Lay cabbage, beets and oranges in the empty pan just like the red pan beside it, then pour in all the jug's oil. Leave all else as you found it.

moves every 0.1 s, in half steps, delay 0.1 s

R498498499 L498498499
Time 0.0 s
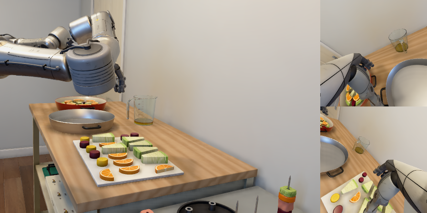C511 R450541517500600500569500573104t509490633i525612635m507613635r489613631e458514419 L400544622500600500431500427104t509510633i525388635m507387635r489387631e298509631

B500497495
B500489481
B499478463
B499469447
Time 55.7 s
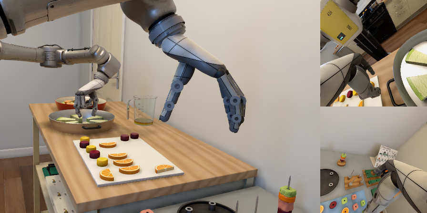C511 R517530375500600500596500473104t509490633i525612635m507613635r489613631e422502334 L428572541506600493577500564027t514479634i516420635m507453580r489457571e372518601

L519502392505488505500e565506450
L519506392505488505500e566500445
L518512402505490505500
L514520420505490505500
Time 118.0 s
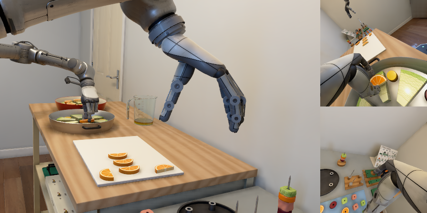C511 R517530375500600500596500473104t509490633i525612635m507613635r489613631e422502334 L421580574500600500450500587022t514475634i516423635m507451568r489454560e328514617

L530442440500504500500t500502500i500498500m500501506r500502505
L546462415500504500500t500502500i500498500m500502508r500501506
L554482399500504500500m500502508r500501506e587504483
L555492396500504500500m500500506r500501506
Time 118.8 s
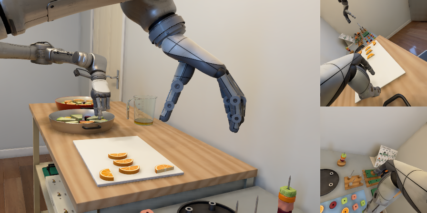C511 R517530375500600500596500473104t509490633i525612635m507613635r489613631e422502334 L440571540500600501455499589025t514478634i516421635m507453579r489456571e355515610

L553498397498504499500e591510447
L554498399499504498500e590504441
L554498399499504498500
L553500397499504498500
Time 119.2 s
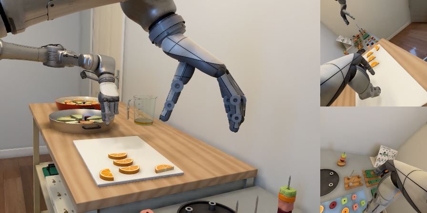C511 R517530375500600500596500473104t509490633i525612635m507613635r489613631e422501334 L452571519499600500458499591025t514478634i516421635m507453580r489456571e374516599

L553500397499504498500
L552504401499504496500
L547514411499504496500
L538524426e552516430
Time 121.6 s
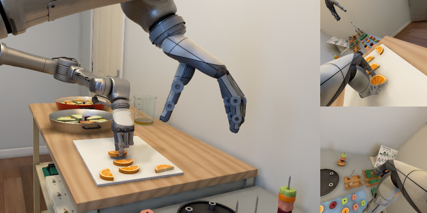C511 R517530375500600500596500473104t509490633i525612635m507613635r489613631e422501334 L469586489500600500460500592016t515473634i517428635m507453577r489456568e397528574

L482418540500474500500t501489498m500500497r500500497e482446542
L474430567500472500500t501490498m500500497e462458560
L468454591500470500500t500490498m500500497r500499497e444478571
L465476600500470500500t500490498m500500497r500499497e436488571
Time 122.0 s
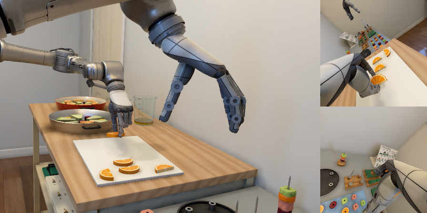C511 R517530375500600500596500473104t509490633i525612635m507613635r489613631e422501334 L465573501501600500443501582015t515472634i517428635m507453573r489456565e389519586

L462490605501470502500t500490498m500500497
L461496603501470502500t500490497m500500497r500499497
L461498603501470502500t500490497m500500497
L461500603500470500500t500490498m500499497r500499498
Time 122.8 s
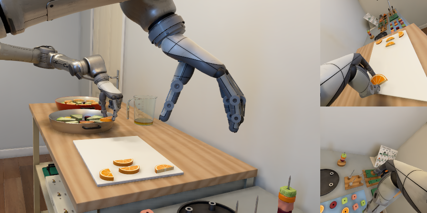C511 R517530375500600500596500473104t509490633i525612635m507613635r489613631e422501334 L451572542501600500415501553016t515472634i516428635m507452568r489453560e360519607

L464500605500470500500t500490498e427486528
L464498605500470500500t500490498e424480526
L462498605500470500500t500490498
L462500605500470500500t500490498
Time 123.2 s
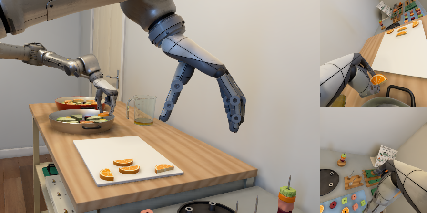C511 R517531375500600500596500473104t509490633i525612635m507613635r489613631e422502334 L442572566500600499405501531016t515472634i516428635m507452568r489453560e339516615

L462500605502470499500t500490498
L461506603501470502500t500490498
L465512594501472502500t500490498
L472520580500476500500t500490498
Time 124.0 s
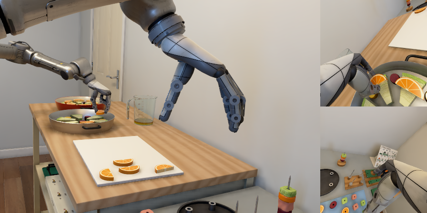C511 R517530375500600500596500473104t509490633i525612635m507613635r489613631e422502334 L433578594500600500400500501016t515472634i516428635m507452568r489453560e322516617

Lt500490497
L498498501500500500500t500490498
Lt500490498
L498502501t500490498
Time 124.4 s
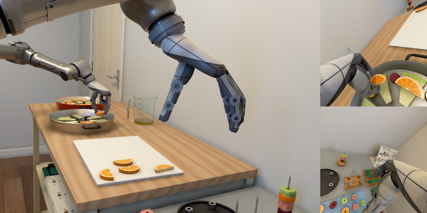C511 R517530375500600500596500473104t509490633i525612635m507613635r489613631e422502334 L433578594500600500400500501016t515472634i516428635m507452568r489453560e322516617

L496516499t500490498
L493530498500498500500t500490498
L494534500t500490498
L496530499t500490498
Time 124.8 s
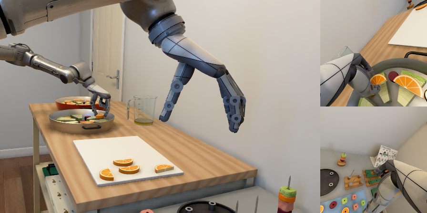C511 R517530375500600500596500473104t509490633i525612635m507613635r489613631e422502334 L432583594500600500400500500016t515472634i516428635m507452568r489453560e322519617

L496520501t500490498
L496514501t500492498i501507498
Lt500497499i500503499
L498502501t500501500i500499500
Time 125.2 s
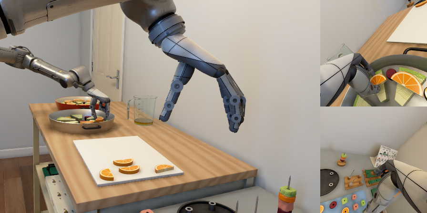C511 R517530375500600500596500473104t509490633i525612635m507613635r489613631e422502334 L432587594500600500400500500017t515472634i516428635m507452568r489453560e322521617

hold
L498496501t500501500i500499500
L498482501i500499500e504482501
L498462499t499503500i500497500
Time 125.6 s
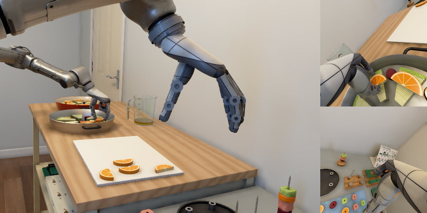C511 R517530375500600500596500473104t509490633i525612635m507613635r489613631e422502334 L432586594500600500400500500020t515474634i516426635m507452568r489453560e322520617

L500440485498498501500i500497500
L503432466496494501500t500502500i500498500m500500501r500500501
L514440434494492500500t500502500i500497500m500501506r500502505
L521462406494492500500m500502508r500501505
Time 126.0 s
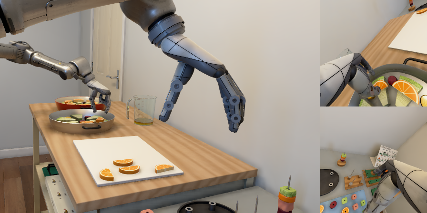C511 R517530375500600500596500473104t509490633i525612635m507613635r489613631e422501334 L433575589500600498400500497023t514476634i516423635m507452568r489453561e323515617

L524484388494492502500m500502508r500501506
L526492386494492500500t500501500m500500506r500501506
L524496386494492500500m499499504e580534481
L522498387494492500500r500502504e585534476
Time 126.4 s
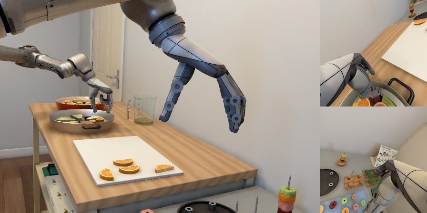C511 R517530375500600500596500473104t509490633i525612635m507613635r489613631e422501334 L439571567500600494400500491025t514478634i516421635m507453578r489455568e334520615

L522498387496492499500m500500502e591536468
L522500387496492499500e590538464
L524498386493492498500m500500501e593534455
L524498386493492498500
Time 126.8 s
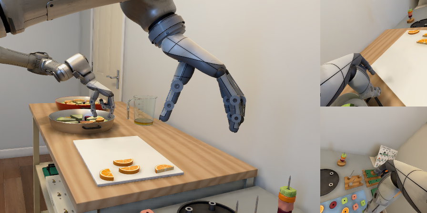C511 R517530375500600500596500473104t509490633i525612635m507613635r489613631e422501334 L444571543501600491401500485025t514478634i516420635m507453580r489457571e352527609

L522498387494492500500
L522498387496492499500
L522498387495492497500
L521500385493492498500e585524422
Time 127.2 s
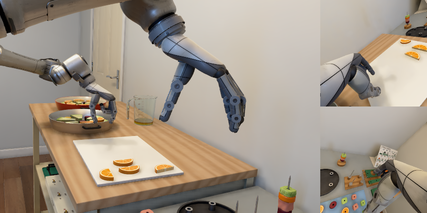C511 R517530375500600500596500473104t509490633i525612635m507613635r489613631e422501334 L450571517503599486402500478025t514478634i516420635m507453580r489457571e376535594

L522498387493492498500e583516414
L524498386495492497500e579514409
L522498387495492497500e573514402
L522498387493490498500e565512402
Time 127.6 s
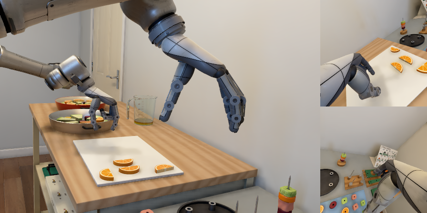C511 R517530375500600500596500473104t509490633i525612635m507613635r489613631e422501334 L454571496504598483404500473025t514478634i516420635m507453580r489457571e388537580

L522498389493490498500e560508397
L522500389495492497500e553508395
L522500387495492497500e546506393
L520504389493492498500e538506393
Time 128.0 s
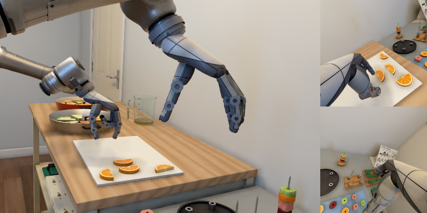C511 R517530375500600500596500473104t509490633i525612635m507613635r489613631e422501334 L460572472506598480406499467025t514478634i516420635m507453580r489457571e401539560

L518512402495492497500e526508404
L516522419495494495500e516512419
L508530446495496497500e507514447
L504532474497496497500e504504474
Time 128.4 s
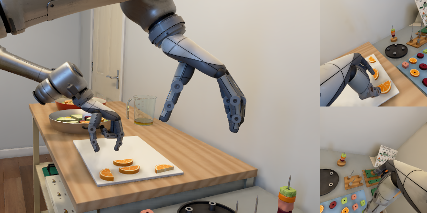C511 R517530375500600500596500473104t509490633i525612635m507613635r489613631e422501334 L464575453509597477407499462025t514478634i516420635m507453580r489457571e407541540

L500520494e502498493
Le501496498
L496500501498500501500
L496498501
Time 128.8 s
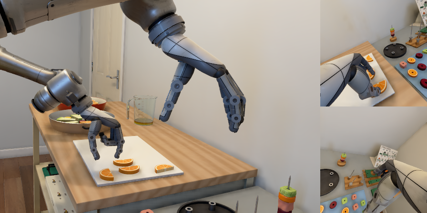C511 R517530375500600500596500473104t509490633i525612635m507613635r489613631e422501334 L465579451510597476408500461025t514478634i516420635m507453580r489457571e407541537

L496502501
L496520501
L494542502500502500500
L494552502
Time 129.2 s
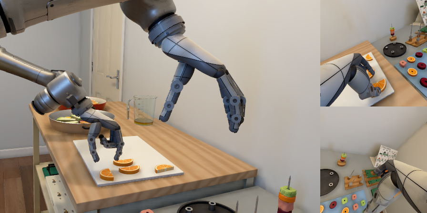C511 R517530375500600500596500473104t509490633i525612635m507613635r489613631e422501334 L464582450509597476408499461025t514478634i516420635m507453580r489457571e407542537

L494550502t500499500i500501500
L496538501t501495500i500504500e495516495
L496526501e497508497
L498514501i500505500e499504496
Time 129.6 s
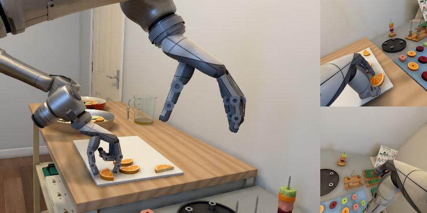C511 R517530375500600500596500473104t509490633i525612635m507613635r489613631e422501334 L464592451509597476408499462020t514475634i516423635m507453580r489457571e405547537

Lt501497500i500505500
hold
L498500501t501497500i500505500
L498488501i500503499
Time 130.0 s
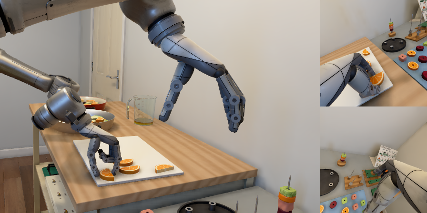C511 R517530375500600500596500473104t509490633i525612635m507613635r489613631e422501334 L464592451509597476408499462018t515473634i517425636m507453580r489457571e405548537

L497468503t501493498i501507498m500500497r500499498
L498440507500502500500t500491498i501509498r501500497
L496422518500504500500t500495499i500505499m500500496e513460517
L498420546500506500500t500497499i500503499m500500497r500500497e506458546
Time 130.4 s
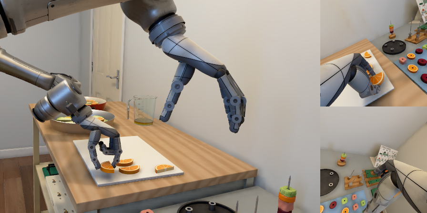C511 R517530375500600500596500473104t509490633i525612635m507613635r489613631e422501334 L464582452509597476407499463016t515472634i517427635m507453577r490457569e406543539

L497432575500506500500t500497499m500500497r500500497e495462574
L497454598500506500500t500495499i501504499m500500497r500500497
L493474607500508500500t500494499i501506499m500500497r500499497
L488488613500508500500t500493499i501507499m500500497r500499497
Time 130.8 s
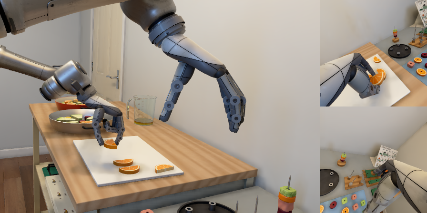C511 R517530375500600500596500473104t509490633i525612635m507613635r489613631e422501334 L464572470508596475405500468016t515472634i517427635m507453573r489457565e403538557

L485496614500508500500t500492499i500508499m500500497r500499497e452492600
L482498610500506500500t500491498i500509498m500500497
L480498611500506500500t500490498i501509498m500499497r500499498
L475498610501506502500t501489497i502511497
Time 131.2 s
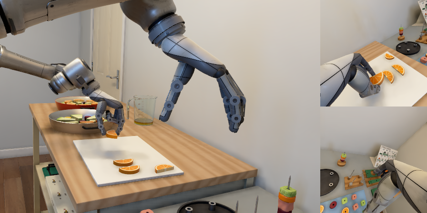C511 R517530375500600500596500473104t509490633i525612635m507613635r489613631e422501334 L460571493507596474404500472016t515472634i516427635m507453569r489455562e391537577

L471500609501508502500t501490498i502510498m500499498e427488585
L467500608500508500500t500489498i501511498r500499499e421484583
L462498607500506500500t500489498e417482578
L458500606500506500500t500489498i501511497e410482574
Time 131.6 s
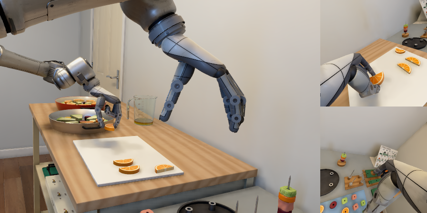C511 R517530375500600500596500473104t509490633i525612635m507613635r489613631e422501334 L454572515506596474403500477016t515471634i516428636m507452568r489454561e374535595

L455498603500508500500t500489497
L452498602500508500500t500489497
L448498601501506502500t500489497
L444498600500506500500t500489497
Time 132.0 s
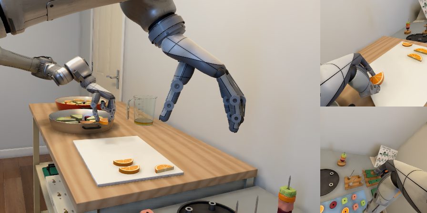C511 R517530375500600500596500473104t509490633i525612635m507613635r489613631e422501334 L446572533505596474402500482016t515471634i516428635m507452568r489454561e359532605

L438500595500508500500t500489498e393460543
L436500594500508500500t500489498e392452537
L433498590501506502500t500489498
L430498589501506502500t500489497
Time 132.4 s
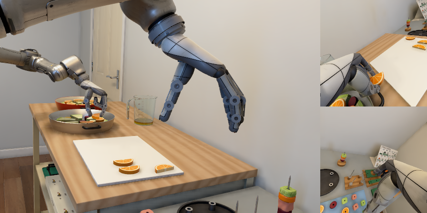C511 R517530375500600500596500473104t509490633i525612635m507613635r489613631e422501334 L434572553503597474401500487016t515472634i516428635m507452568r489454561e336524614

L425498586500506500500t500489497
L423500584500506500500t499492498i501507498
L420500581500508500500t499491498i501508498
L417500578498508501500t500490498i502509498
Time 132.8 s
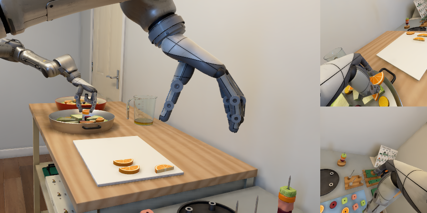C511 R517530375500600500596500473104t509490633i525612635m507613635r489613631e422502334 L419572570502597474400500491016t515472634i516428635m507452568r489454561e313513617

L415500576498508501500t500489498i502511498
L414500572501506502500t500489498
L413504569501506502500t500489497
L418512559501506502500t500489497i501511497
